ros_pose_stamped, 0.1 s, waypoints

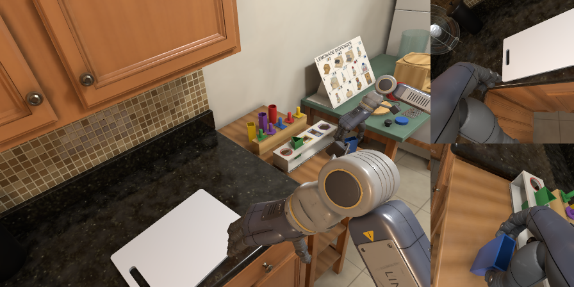R 391 -417 77, -1 0 -100, 82 57 -1, 47, tips 15 15 124, 24 77 126, 6 77 126, -10 40 65, -21 39 59. L 496 274 336, 0 0 -100, -100 0 0, 96, tips 15 12 123, 21 -106 124, 4 -106 125, -13 -107 122, -28 -104 102. Base. Camera 401 558 795, 41 -70 -59, -90 -41 -15
right_pose: {position: {x: 0.3906, y: -0.4170, z: 0.0772}, orientation: {x: -0.462, y: -0.887, z: 0.003, w: 0.002}}
right_gripper: {position: 0.0466}
right_thumb: {thumb_x: 0.0151, thumb_y: 0.0149, thumb_z: 0.1244}
right_index: {index_x: 0.0236, index_y: 0.0765, index_z: 0.1256}
right_middle: {middle_x: 0.0060, middle_y: 0.0766, middle_z: 0.1256}
right_ring: {ring_x: -0.0100, ring_y: 0.0403, ring_z: 0.0652}
right_little: {little_x: -0.0211, little_y: 0.0394, little_z: 0.0586}
left_pose: {position: {x: 0.4963, y: 0.2742, z: 0.3361}, orientation: {x: 0.707, y: -0.707, z: 0.000, w: 0.002}}
left_gripper: {position: 0.0960}
left_thumb: {thumb_x: 0.0151, thumb_y: 0.0120, thumb_z: 0.1231}
left_index: {index_x: 0.0211, index_y: -0.1057, index_z: 0.1242}
left_middle: {middle_x: 0.0040, middle_y: -0.1062, middle_z: 0.1253}
left_ring: {ring_x: -0.0125, ring_y: -0.1069, ring_z: 0.1215}
left_little: {little_x: -0.0281, little_y: -0.1044, little_z: 0.1022}
base: {forward: 0.0000, left: 0.0000, turn_left: 0.000}

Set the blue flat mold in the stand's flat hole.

right_pose: {position: {x: 0.3913, y: -0.4169, z: 0.0854}, orientation: {x: -0.465, y: -0.886, z: 0.000, w: 0.001}}
right_gripper: {position: 0.0307}
right_thumb: {thumb_x: 0.0161, thumb_y: 0.0287, thumb_z: 0.1225}
right_index: {index_x: 0.0235, index_y: 0.0717, index_z: 0.1245}
right_middle: {middle_x: 0.0060, middle_y: 0.0707, middle_z: 0.1237}
right_ring: {ring_x: -0.0100, ring_y: 0.0403, ring_z: 0.0635}
right_little: {little_x: -0.0210, little_y: 0.0394, little_z: 0.0561}
left_pose: {position: {x: 0.4960, y: 0.2743, z: 0.3362}, orientation: {x: 0.707, y: -0.707, z: 0.000, w: 0.001}}
base: {forward: 0.0001, left: 0.0002, turn_left: 0.001}
